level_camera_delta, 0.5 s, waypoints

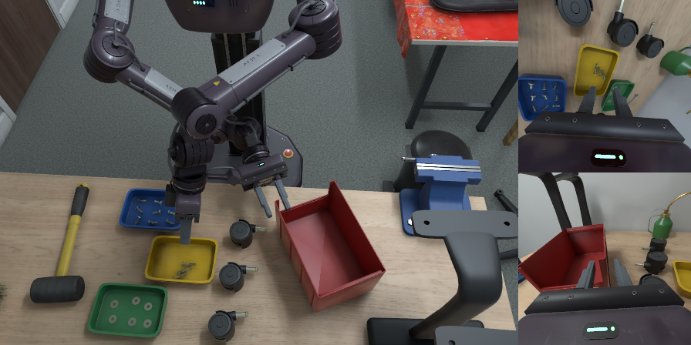R 7 836 451, 35 18 -92, -94 3 -35, 34. L -191 804 381, -19 90 -40, 14 -38 -91, 32. Camera 936, -3 83 55, 100 4 0

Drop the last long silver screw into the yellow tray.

R486493536499499501500 L514461527501500500528
